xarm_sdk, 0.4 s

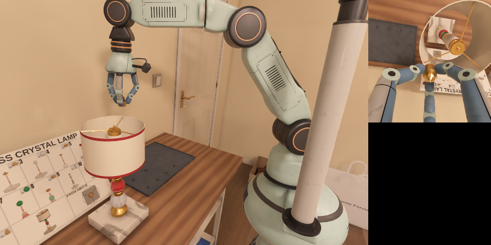R 503 281 435, 3 1 -100, 38 92 2, 19, tips 0 -17 146, 15 9 146, -16 9 146. Base. Camera 13 726 612, 46 -81 -35, -86 -51 7
arm.set_servo_cartesian([502.5, 280.6, 434.8, 178.9, 1.3, 157.6])
arm.set_gripper_position(116)
arm.move_thumb(0.0, -17.2, 146.1)
arm.move_index(15.2, 9.1, 145.9)
arm.move_middle(-15.8, 8.9, 146.1)
base.move(0.0, 0.0, 0.0)

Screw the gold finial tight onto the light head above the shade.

arm.set_servo_cartesian([482.6, 344.2, 428.7, 179.0, 1.0, 166.5])
arm.set_gripper_position(27)
arm.move_thumb(0.0, -2.5, 139.2)
arm.move_index(-1.1, -0.5, 136.5)
arm.move_middle(2.0, -1.9, 135.3)
base.move(-0.1, 0.1, 0.0)
